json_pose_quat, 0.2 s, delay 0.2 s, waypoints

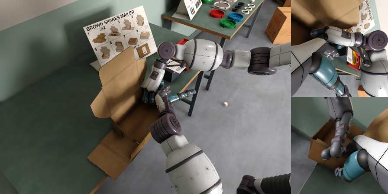R 654 -64 813, -1 3 -100, 1 100 3, 5, tips 22 48 152, 29 72 154, 6 74 153. L 537 -85 932, -15 -99 -7, -87 10 48, 119, tips 21 14 152, 30 -128 154, 6 -130 155. Base. Camera 296 481 1540, 41 -54 -74, -80 -60 0
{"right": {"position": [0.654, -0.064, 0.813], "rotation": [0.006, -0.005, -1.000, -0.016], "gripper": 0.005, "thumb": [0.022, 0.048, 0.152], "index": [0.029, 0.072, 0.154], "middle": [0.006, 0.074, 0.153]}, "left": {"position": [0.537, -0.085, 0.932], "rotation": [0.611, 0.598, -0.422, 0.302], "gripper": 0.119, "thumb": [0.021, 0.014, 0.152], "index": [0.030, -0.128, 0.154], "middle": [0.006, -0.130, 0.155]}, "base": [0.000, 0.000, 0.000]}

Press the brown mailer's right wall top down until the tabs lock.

{"right": {"position": [0.654, -0.065, 0.812], "rotation": [0.005, -0.005, -1.000, -0.017], "gripper": 0.000, "thumb": [0.021, 0.052, 0.151], "index": [0.029, 0.067, 0.153], "middle": [0.006, 0.071, 0.152]}, "left": {"position": [0.536, -0.085, 0.901], "rotation": [0.608, 0.602, -0.416, 0.308], "thumb": [0.021, 0.014, 0.151], "index": [0.030, -0.130, 0.154], "middle": [0.006, -0.131, 0.154]}, "base": [0.000, -0.001, 0.000]}
